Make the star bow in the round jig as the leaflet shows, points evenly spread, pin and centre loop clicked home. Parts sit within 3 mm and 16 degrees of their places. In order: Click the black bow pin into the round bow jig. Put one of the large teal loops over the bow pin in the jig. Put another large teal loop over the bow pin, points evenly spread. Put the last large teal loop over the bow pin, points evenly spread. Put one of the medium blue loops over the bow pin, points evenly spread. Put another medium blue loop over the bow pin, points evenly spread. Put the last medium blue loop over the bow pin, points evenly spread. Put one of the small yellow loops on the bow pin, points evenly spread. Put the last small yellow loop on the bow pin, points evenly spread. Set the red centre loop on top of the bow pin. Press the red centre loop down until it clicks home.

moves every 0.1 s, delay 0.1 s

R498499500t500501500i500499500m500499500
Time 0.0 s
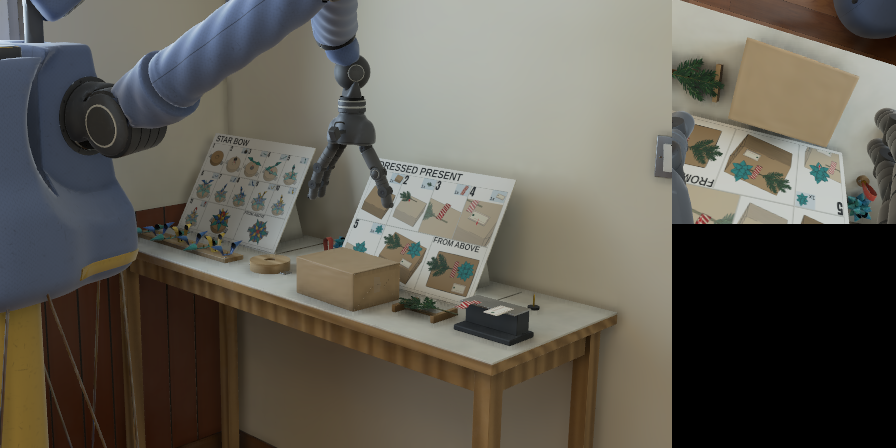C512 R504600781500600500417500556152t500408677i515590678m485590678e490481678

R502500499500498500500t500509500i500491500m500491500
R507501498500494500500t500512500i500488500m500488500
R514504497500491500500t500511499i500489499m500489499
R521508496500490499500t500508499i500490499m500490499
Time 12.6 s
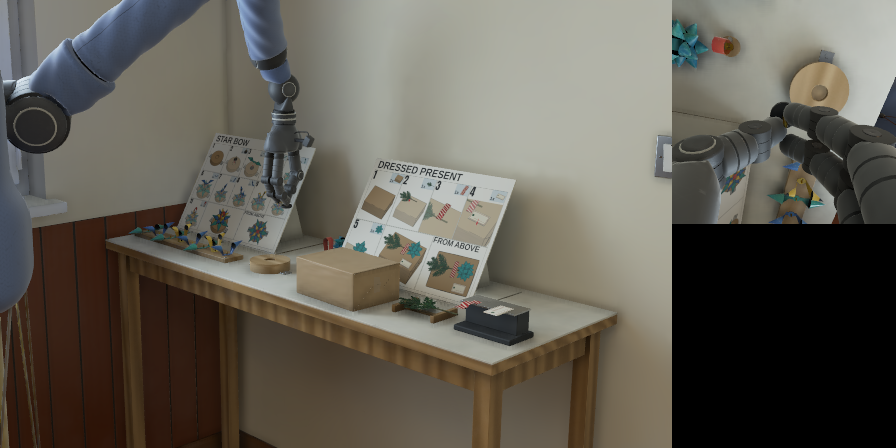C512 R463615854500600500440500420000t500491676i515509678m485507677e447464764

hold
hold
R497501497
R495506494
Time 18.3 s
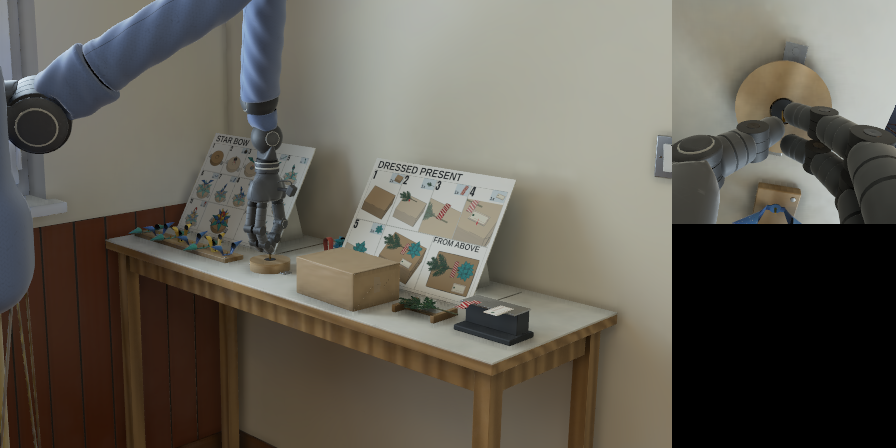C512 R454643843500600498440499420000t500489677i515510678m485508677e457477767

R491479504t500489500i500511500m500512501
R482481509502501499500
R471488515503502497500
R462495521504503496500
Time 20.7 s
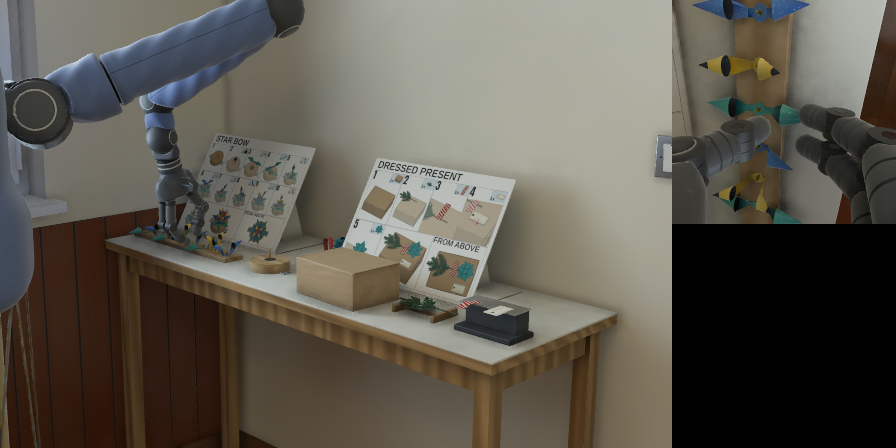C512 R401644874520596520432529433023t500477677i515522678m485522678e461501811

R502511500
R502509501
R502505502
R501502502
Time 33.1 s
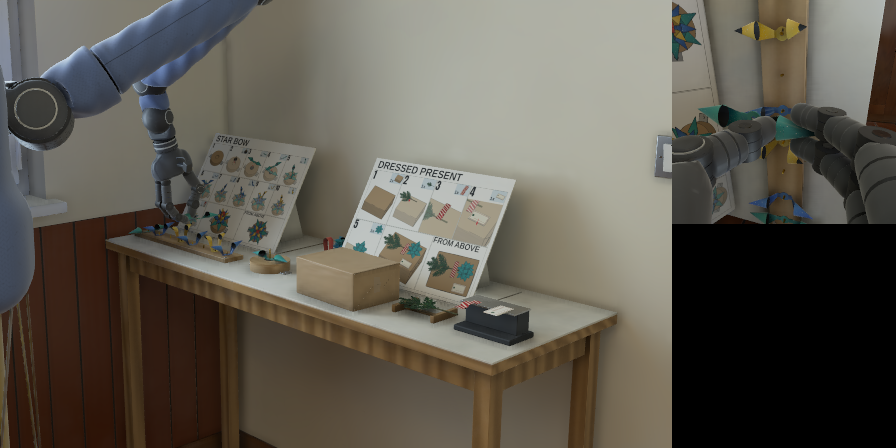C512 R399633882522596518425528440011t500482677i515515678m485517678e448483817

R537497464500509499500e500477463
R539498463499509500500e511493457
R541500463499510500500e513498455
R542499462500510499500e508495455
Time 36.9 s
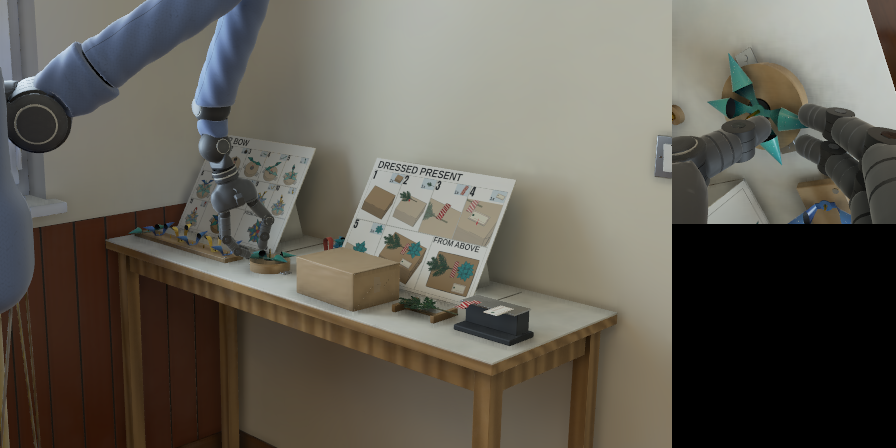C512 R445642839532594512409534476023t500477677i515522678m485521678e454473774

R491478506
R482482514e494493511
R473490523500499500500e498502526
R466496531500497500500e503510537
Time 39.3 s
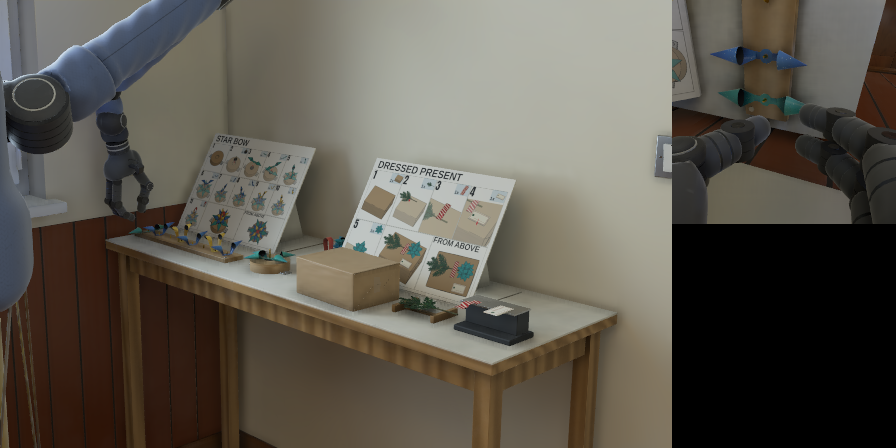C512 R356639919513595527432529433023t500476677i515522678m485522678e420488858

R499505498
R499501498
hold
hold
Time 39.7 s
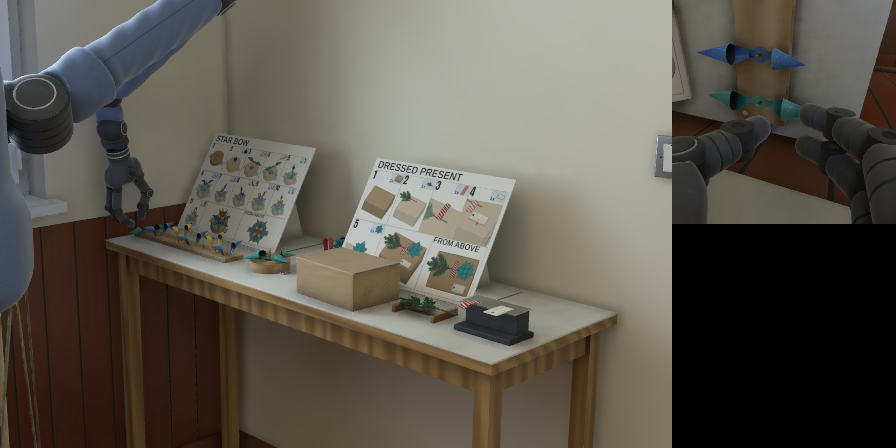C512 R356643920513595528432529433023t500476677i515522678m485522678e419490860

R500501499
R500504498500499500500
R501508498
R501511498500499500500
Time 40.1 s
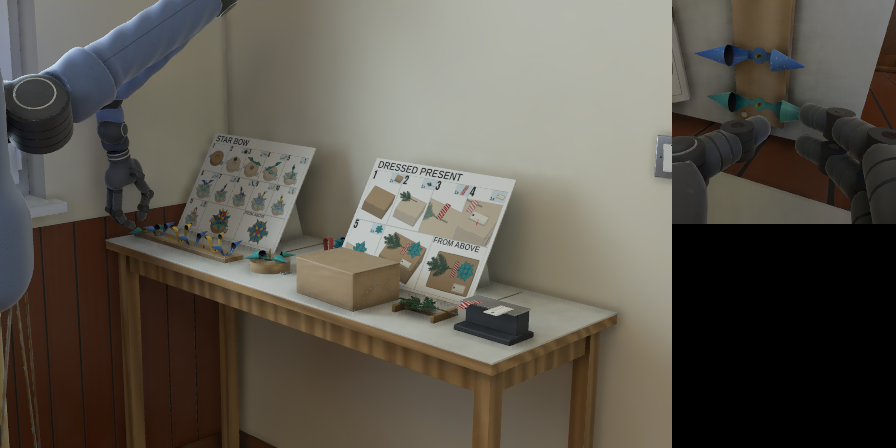C512 R356644920513595528432529433023t500476677i515522678m485522678e419491860

R502511500
R503509502
R502505502
R501502501
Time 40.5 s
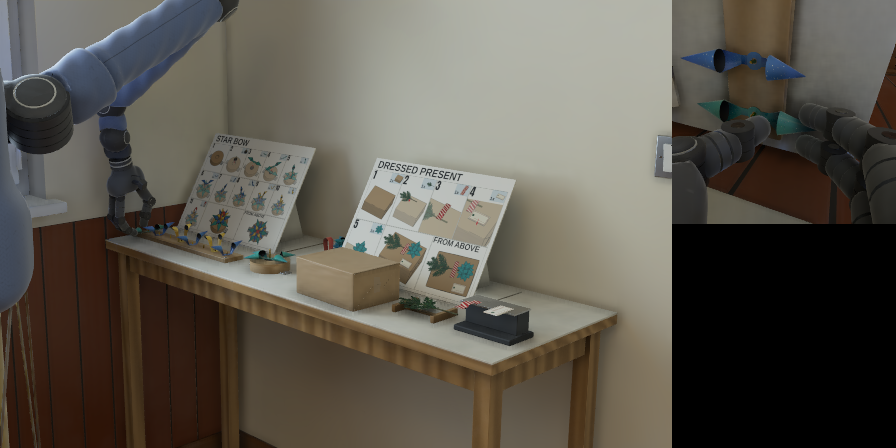C512 R358650920513595528432529432023t500476677i515522678m485522678e420494862

hold
hold
hold
Rt500506500i500494500m500495500
hold
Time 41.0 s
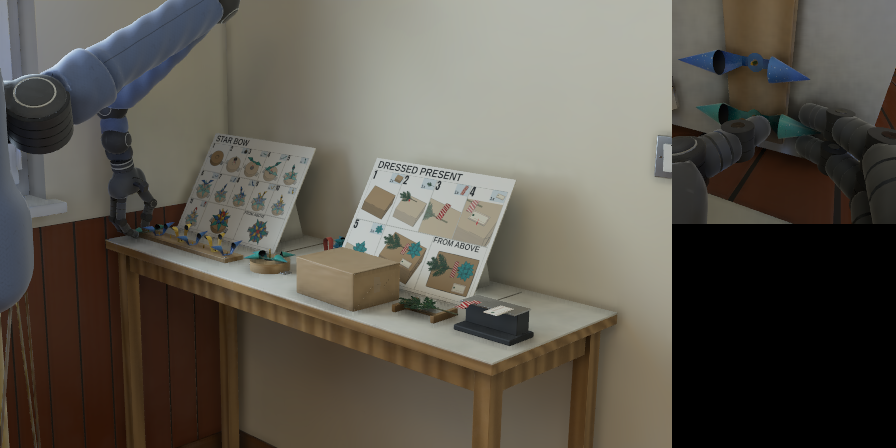C512 R358650921513595528432529432023t500476677i515522678m485522678e420495862

Rt500506500i500494500m500495500
Rt500505500i500494500m500495500
Rt500502499i500498499m500499499
Rm500499499
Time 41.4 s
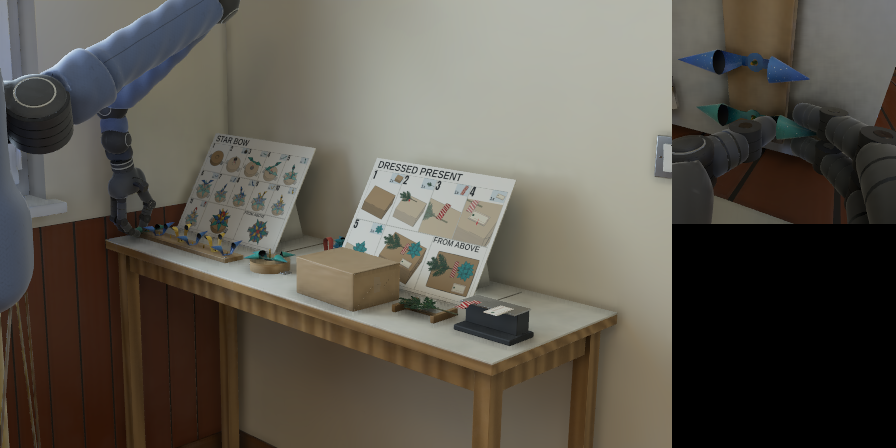C512 R358650921513595528432529432011t500483677i515516679m485517678e420495862

R500496499
R499490499
R499482499
R499473499
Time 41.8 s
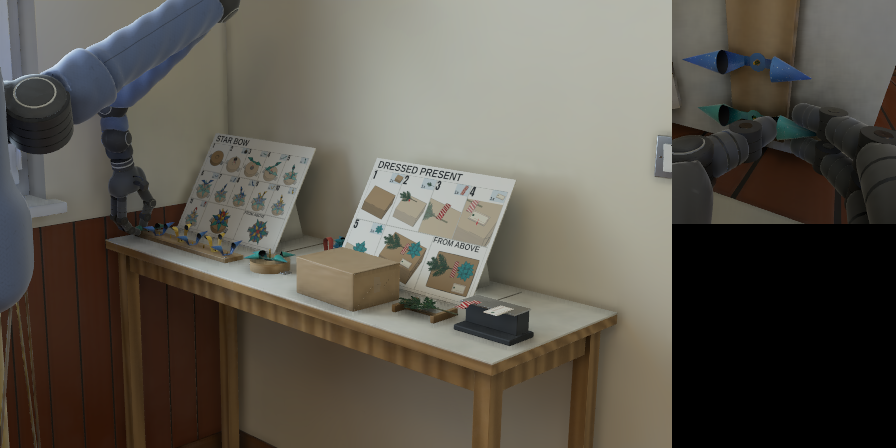C512 R358649921512595528432529432011t500483676i515516678m485517678e420494861

R505467494
R513465485
R525471475e538499461
R537484464500499500500e549512454
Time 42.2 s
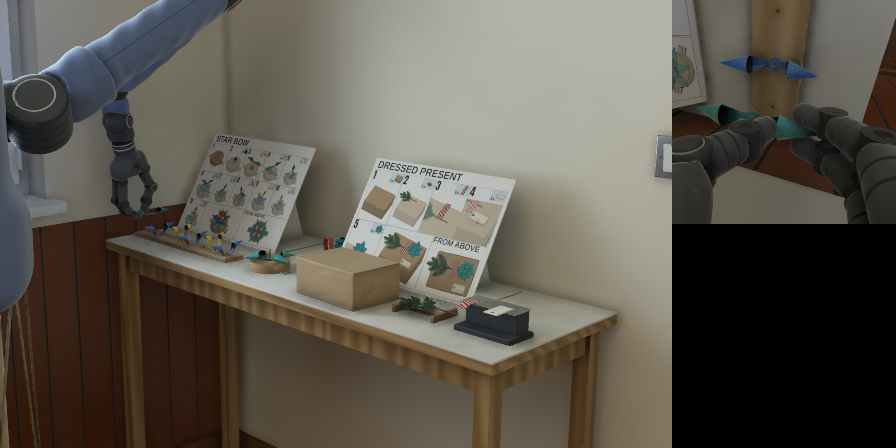C512 R361636918512595528432529432011t500483676i515516678m485517678e426487852

R541495462500498500500e552521451
R537498466500497499500e547525454
R532499470500496499500
R525499475499497499500
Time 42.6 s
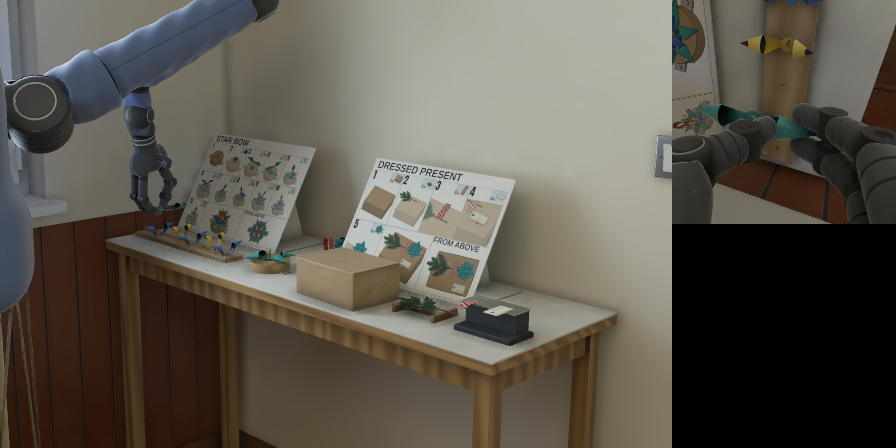C512 R376632905511595529434528431011t500483676i515516678m485517678e448495830

R517500481499498499500
R512500487500498499500
R511499488500498499500
R512498488500498499500
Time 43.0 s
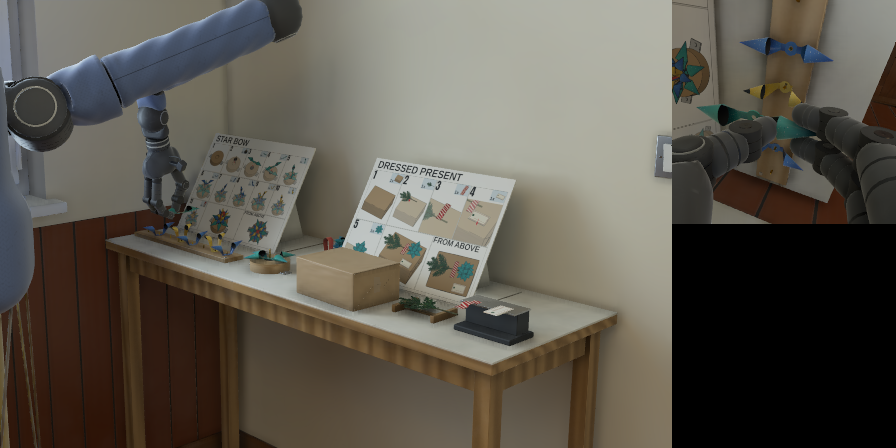C512 R386632895509595529438528427011t500483676i515516678m485517678e460505816

R512498488e519530479
R511499488500499499500e520540480
R511500488500498499500e519540478
R510499489500498499500e514528479
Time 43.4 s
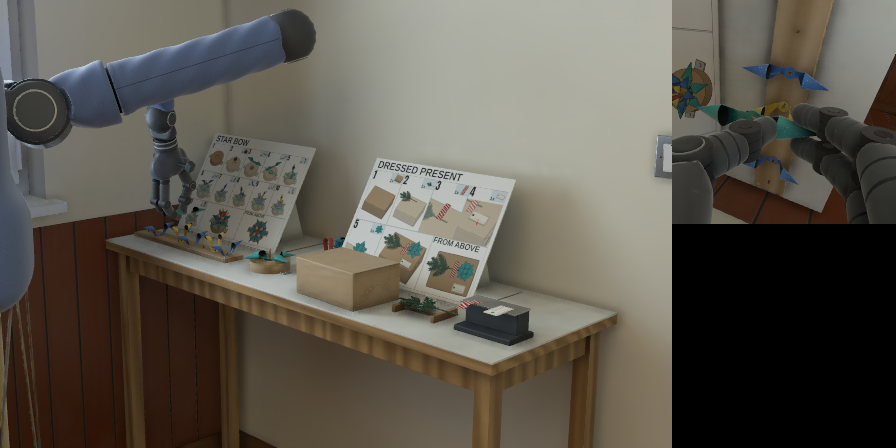C512 R392632890509595530440529425011t500483676i515516678m485517678e468517806

R508498490500498499500e509516482
R507498491e505504484
R507499492499499500500e503495484
R507499492499499500500e502487483
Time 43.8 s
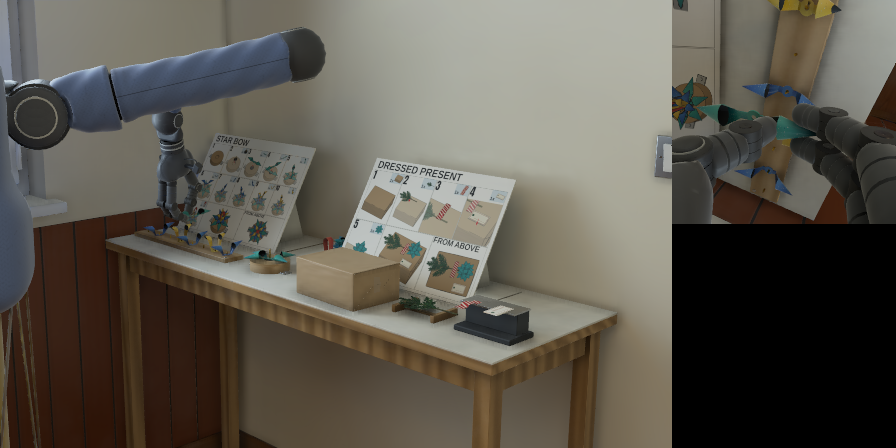C512 R396632886508595530442529424011t500483676i515516678m485517678e472524799

R508498491500498499500e499479483
R507498490500498500500e497475482
R507498491500498500500e496474483
R508498491e496475483
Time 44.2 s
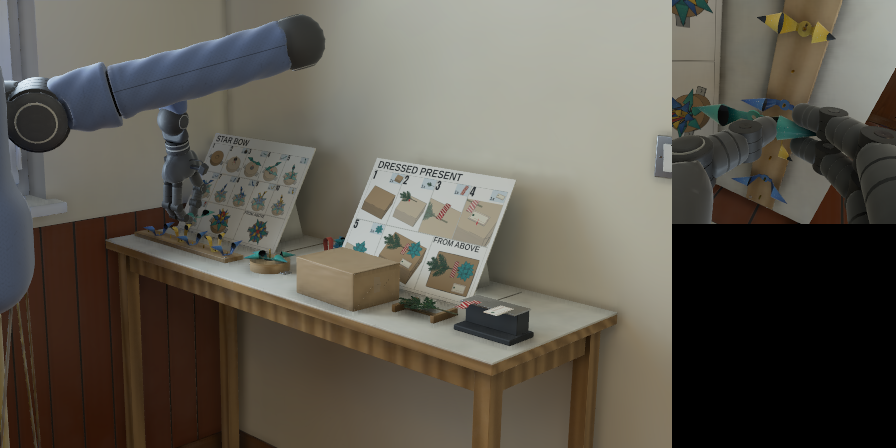C512 R400632882508595529444529422011t500483676i515516678m485517678e472516792

R508499491500499500500e496479484
R509498489500498500500
R516498483500496500500
R524498476500495500500
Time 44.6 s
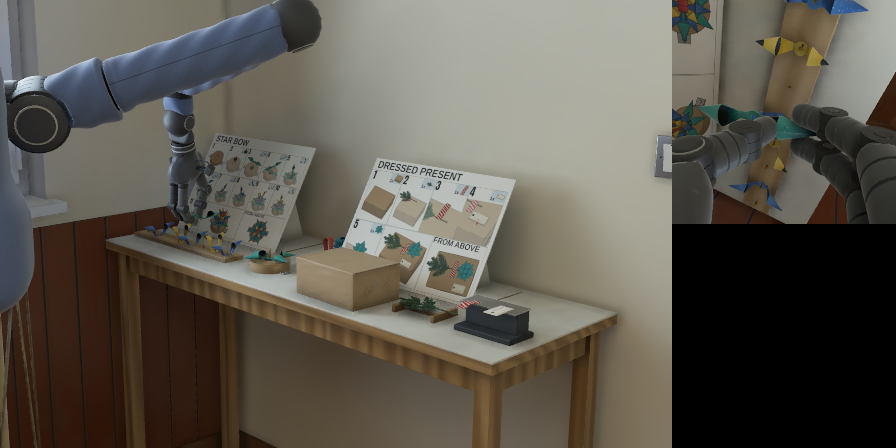C512 R404632878507595530446529421011t500483676i515516678m485517678e470507785

R528498472500494501500
R534498467500493501500
R541498461500492500500
R544498457500491500500
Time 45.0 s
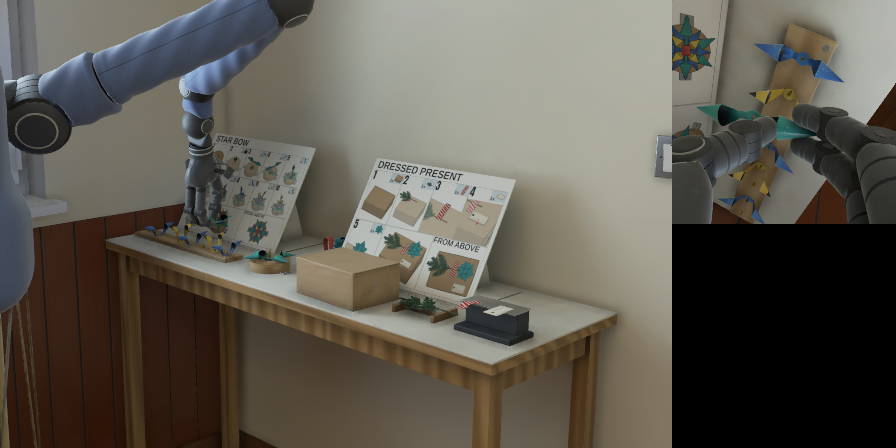C512 R417632867504595530454528416011t500483676i515516678m485517678e466492764

R546498456500491500500
R543499458500491500500
R541499462500492500500
R536499466500493500500
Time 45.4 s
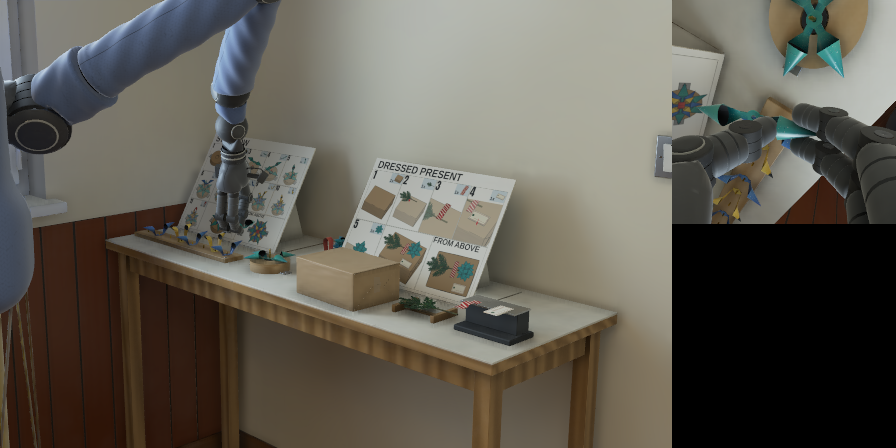C512 R437632848500595531466529411011t500483676i515516678m485517678e457481738

R530499471500494500500
R523503478500495499500
R517507484500496499500
R509510491
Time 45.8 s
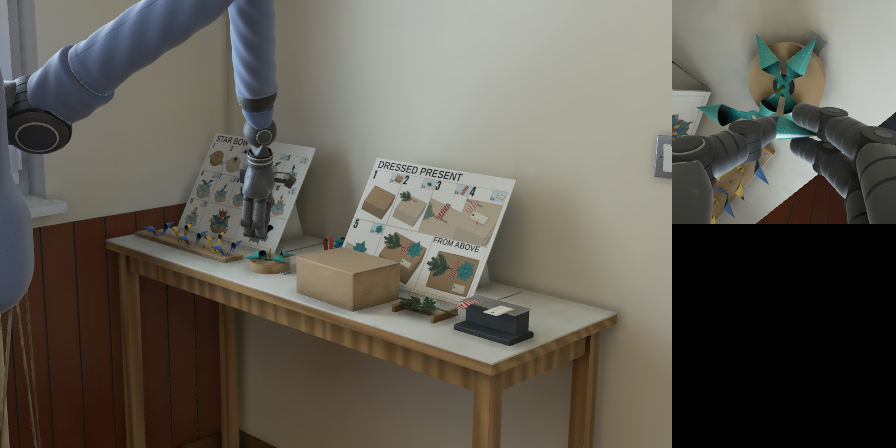C512 R451633835497595531474529408011t500483676i515516678m485517678e451478725

R503509497
R500506500
hold
hold
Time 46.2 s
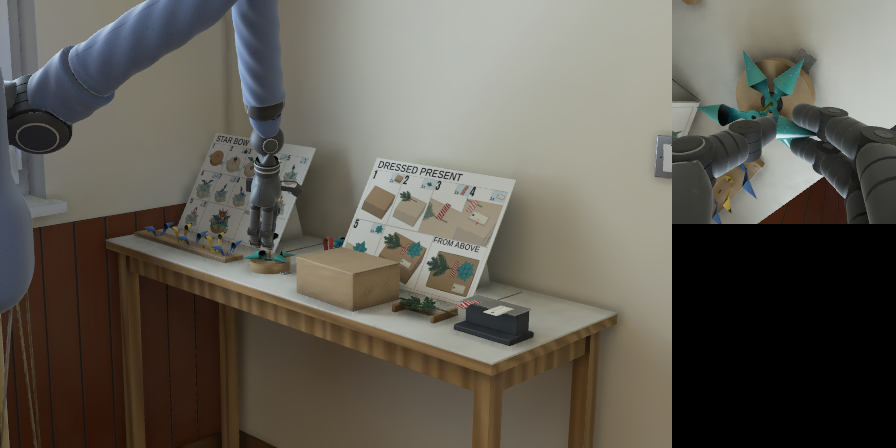C512 R454637833496595531476529407011t500483676i515516678m485517678e452480725

hold
hold
hold
R499499501
hold
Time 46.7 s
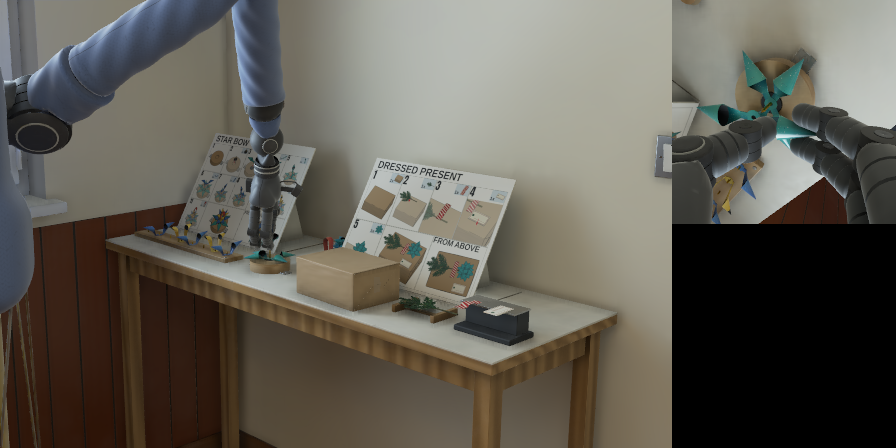C512 R454637833497595531476529407011t500483676i515516678m485517678e453480725

hold
R498500500
R498500500501501500500
R499501499502501501500
R499503498503501501500
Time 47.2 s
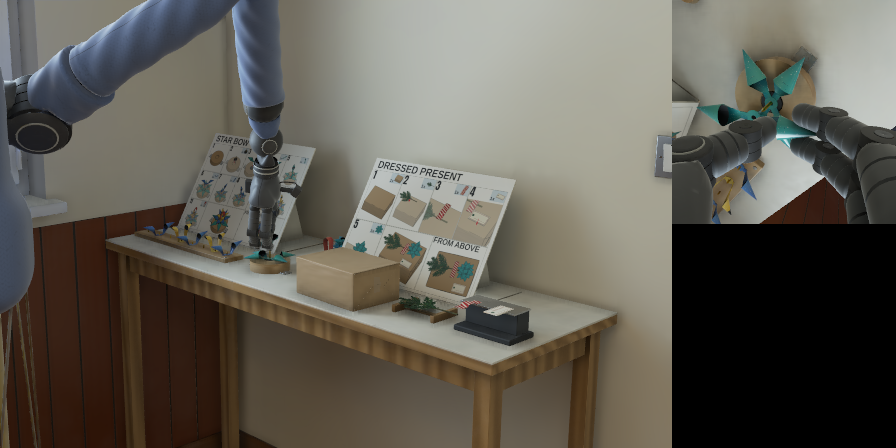C512 R453637833497595531476529407011t500483676i515516678m485517678e453480725

R499504498
R499505499
R499507500
R499508500
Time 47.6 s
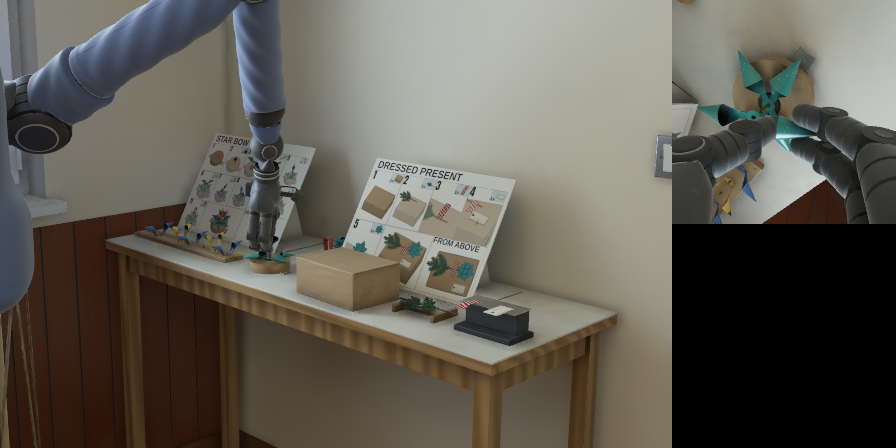C512 R453639832496594534475532409011t500483676i515516678m485517678e453482723

R499508500
R499508500
R499506500
R499504500
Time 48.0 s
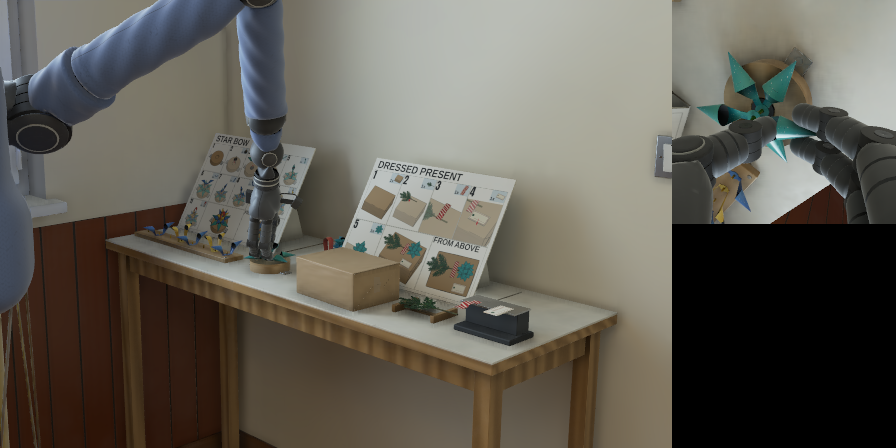C512 R453643832496594534474532409011t500483676i515516678m485517678e456485725

hold
hold
hold
Rt500501500m500501500
R498498498t500497500i500503500m500502500
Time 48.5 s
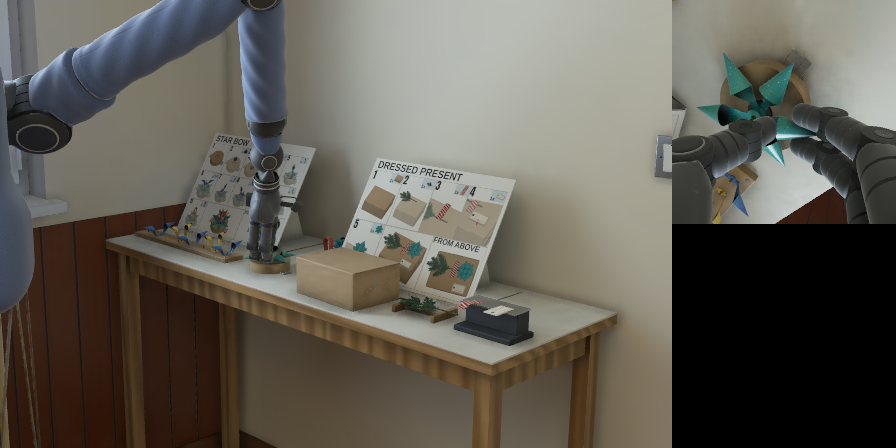C512 R453645832496594534474532409011t500483676i515516678m485517678e456485725

R498498497t500494500i500505500m500505500
R498497497t500494500i500506500m500505500
R499493498t500496500
R499489500
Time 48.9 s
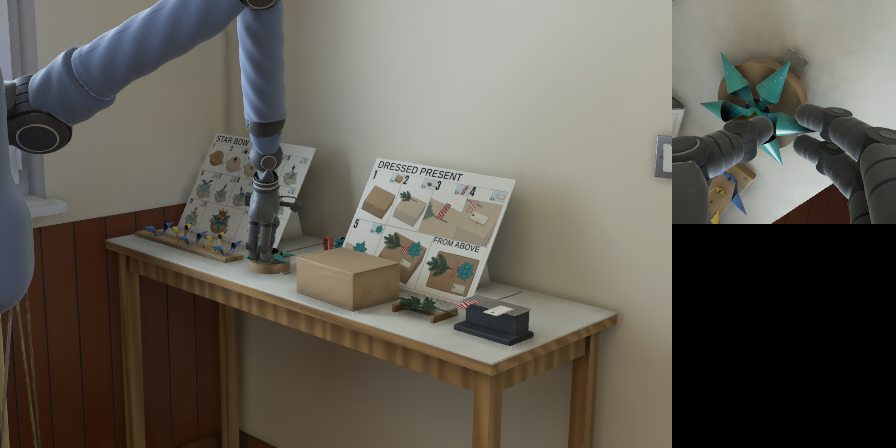C512 R453645831496594534474532409020t500478677i515520678m485521678e456485725

R499484500
R498479501500501500500
R490478509497505500500
R479482518493509501500
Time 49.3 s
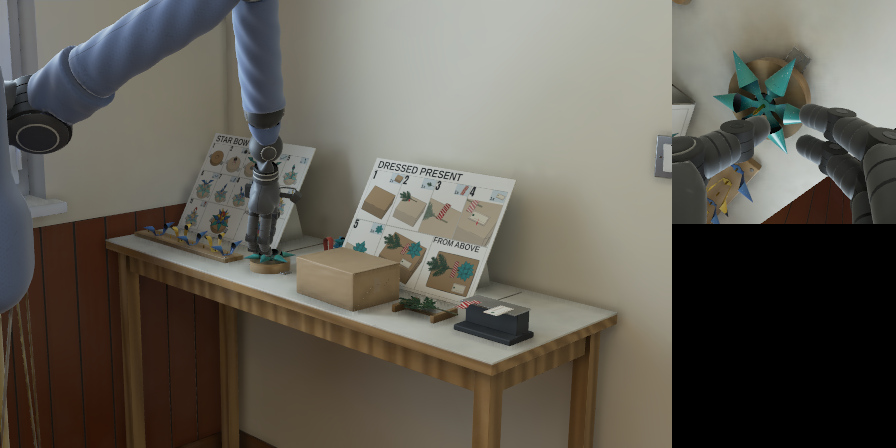C512 R453638831496594534474532409024t500476677i515522678m485522678e452481722

R470490529491513502500
R464497536489516502500
R460500539488517502500
R459500538488517502500e522523571
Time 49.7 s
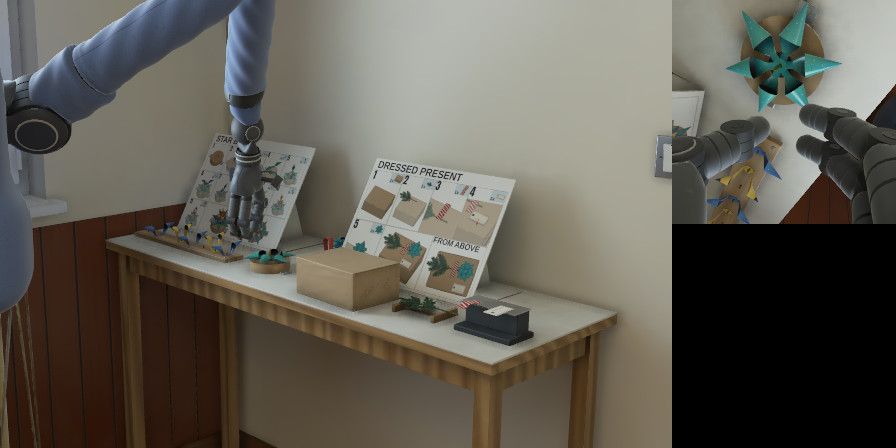C512 R441633843500598522456520412024t500476677i515523678m485522678e456478741

R463500534488517502500
R469502529489516502500
R479509520492513502500
R487516511494509501500
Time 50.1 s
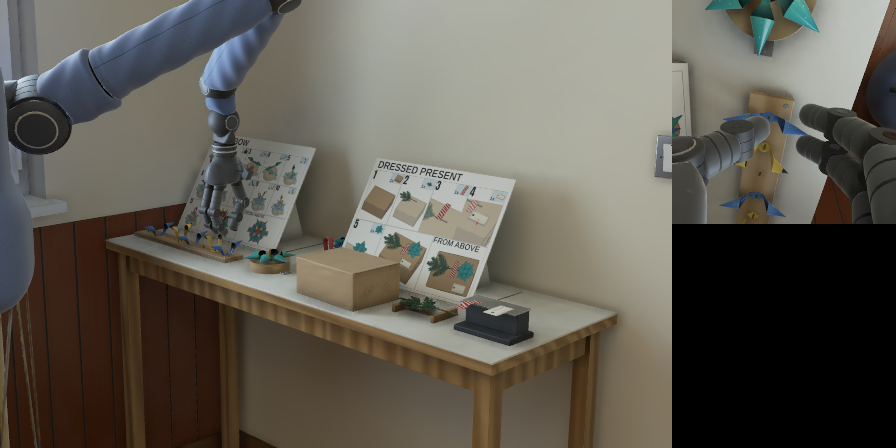C512 R427634856500600506437505422024t500476677i515523678m485522678e464489770

R494514504497505500500
R497509501
R498503499
R499500499
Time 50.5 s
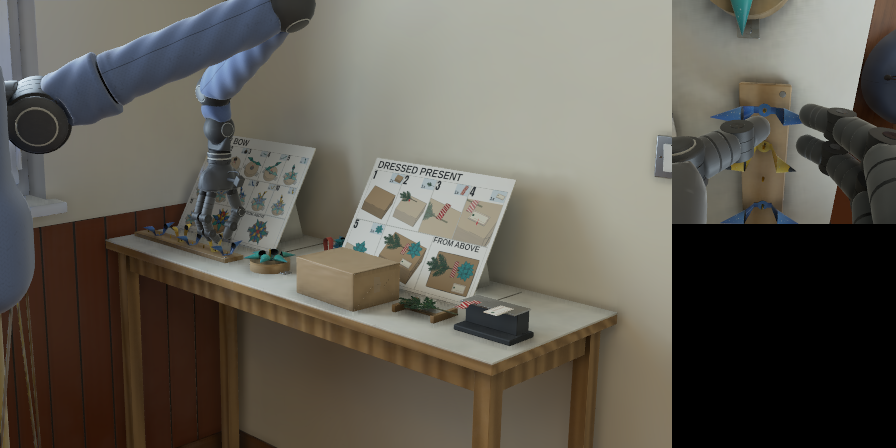C512 R422641860499600499428498430024t500476677i515523678m485522678e467497780

hold
hold
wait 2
R499498498
hold
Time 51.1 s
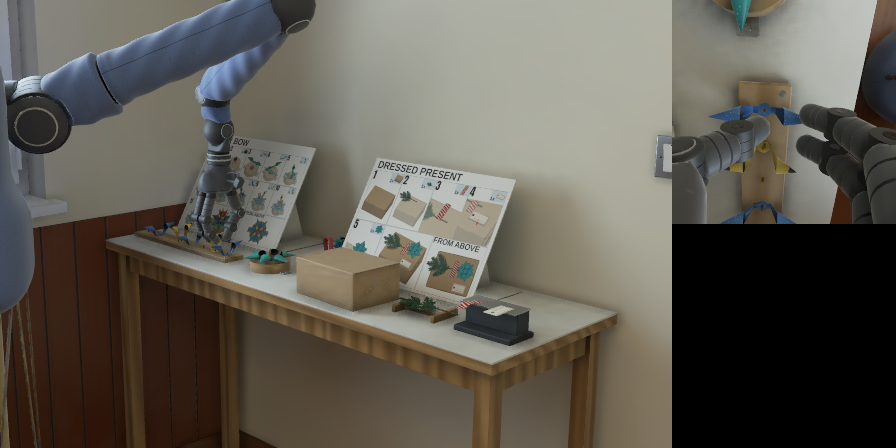C512 R422641860499600499428499430024t500476677i515523678m485522678e467497780

hold
hold
R499502499
R499506499
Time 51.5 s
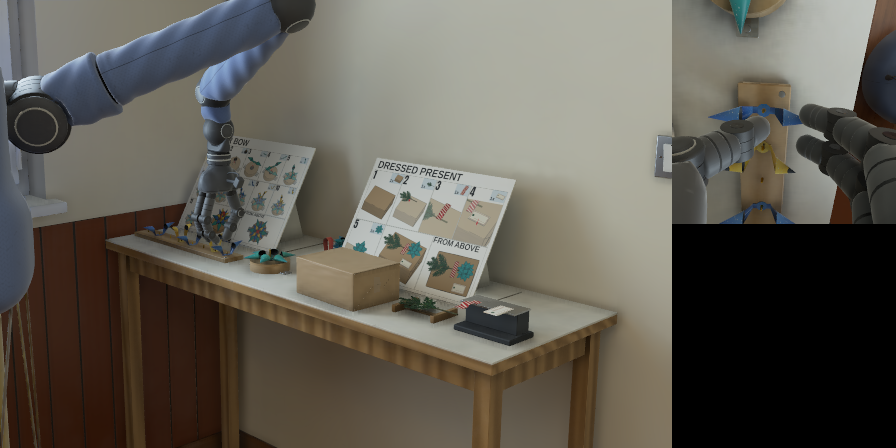C512 R422641860499600499428499430024t500476677i515523678m485522678e467497780

R499510499
R500511499
R499509499
R499505499
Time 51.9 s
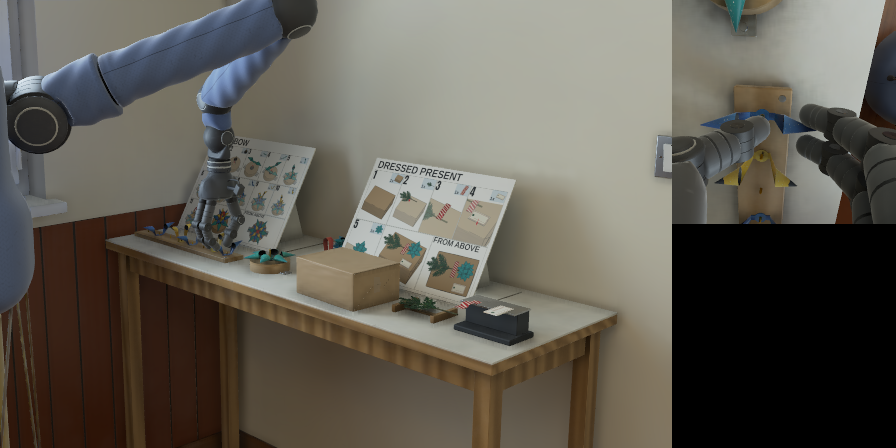C512 R422646860499600499428499430024t500476677i515523678m485522678e468500781

R499501499
R499499499
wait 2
Rt500505500i500495500m500496500
hold
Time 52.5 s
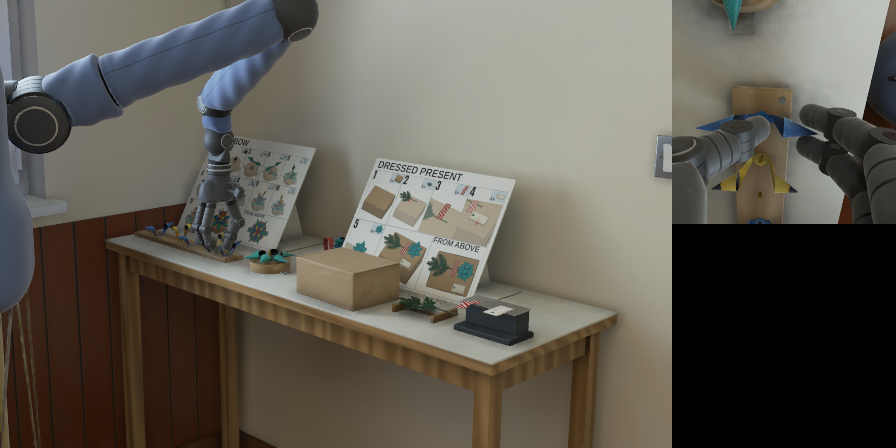C512 R422647860499600499428499430024t500476677i515522678m485522678e468502782

Rt500505500m500496500
Rt500505500i500495500m500496500
Rt500505500i500495500m500496500
Rt500505500i500495500m500496500
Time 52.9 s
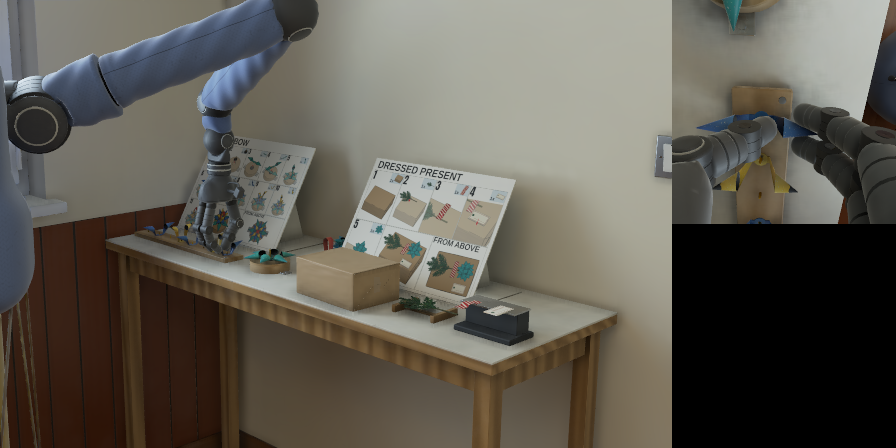C512 R422647860499600499428499430013t500482677i515517678m485518678e468502782

Rt500505500i500495500m500495500
Rt500505500i500495500m500495500
Rt500500499i500495500m500495500
Rt500499500i500495500m500495500
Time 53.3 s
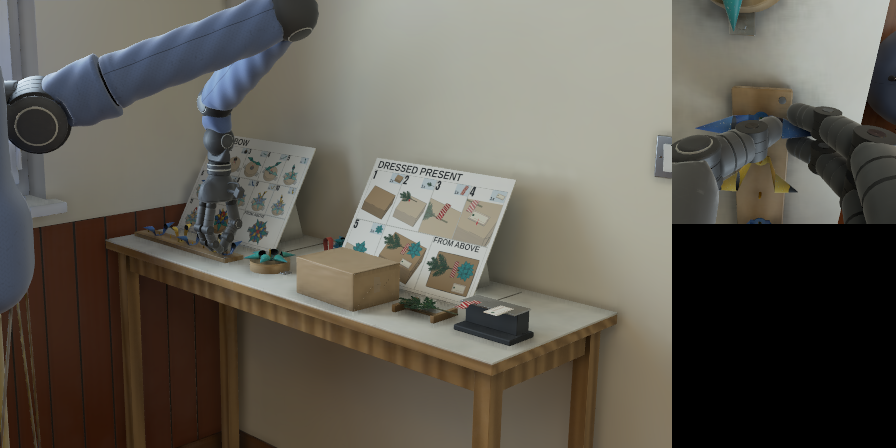C512 R422647860499600499428499430002t500488677i515511678m485513678e468502782

Rt500501500i500499500m500497500
Rt500503499i500499499m500500499
R499497499t500503499
R499494499
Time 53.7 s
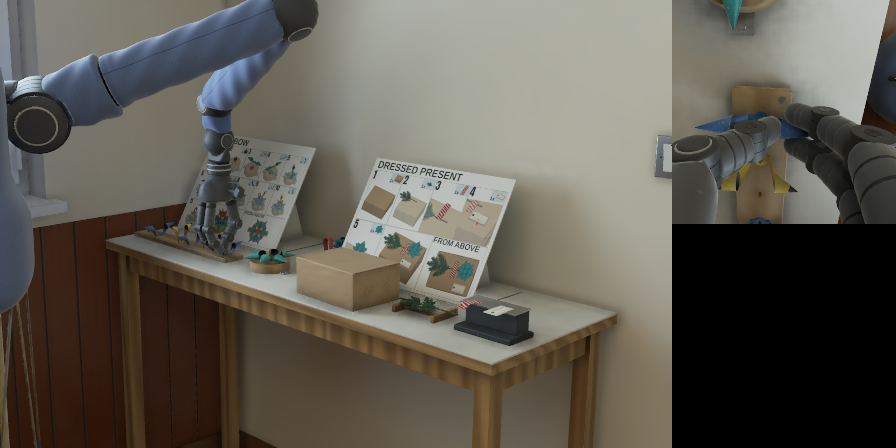C512 R422647860499600499428499430001t500487677i515510679m485511678e468501782

R499489499
R499483499
R500477499500503501500
R501471498500508501500
